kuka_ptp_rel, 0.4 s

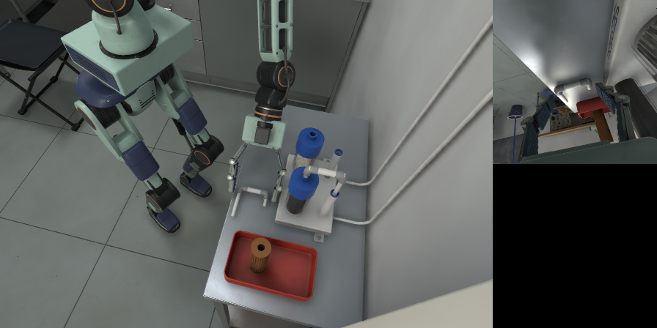R joints -47 56 -38 119 -47 16 136, 499 -74 30, 27 -61 -74, 92 40 1, 96. Torso joints 373. Base. Camera 691 -380 709, -31 44 -84, 79 61 2

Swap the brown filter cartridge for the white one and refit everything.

PTP_REL {A1 -0.11, A2 1.35, A3 0.01, A4 -0.44, A5 0.30, A6 -0.66, A7 0.54}
